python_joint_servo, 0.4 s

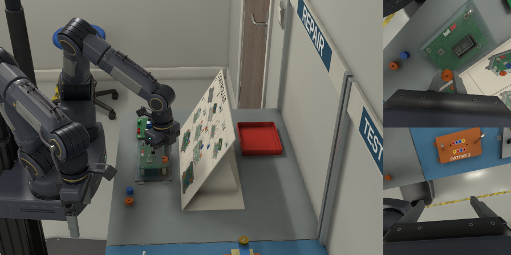R joints 30 -8 -13 96 -17 78 -41, 251 -497 1065, 0 0 -100, 0 -100 0, 110. L joints -73 55 -51 94 27 60 159, 402 -64 926, 0 0 -100, 62 79 0, 26. Torso joints 480. Base. Camera 596 -1493 2002, -6 83 -55, 100 7 0
right.servo_j([0.521, -0.138, -0.222, 1.678, -0.292, 1.361, -0.717])
right.gripper.move(0.110)
left.servo_j([-1.277, 0.962, -0.888, 1.634, 0.469, 1.047, 2.771])
left.gripper.move(0.026)
torso.move(0.480)
base.move(0.000, 0.000, 0.000)

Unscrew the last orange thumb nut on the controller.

right.servo_j([0.521, -0.138, -0.222, 1.678, -0.291, 1.361, -0.718])
left.servo_j([-1.291, 0.976, -0.914, 1.634, 0.493, 1.057, 2.866])
left.gripper.move(0.041)
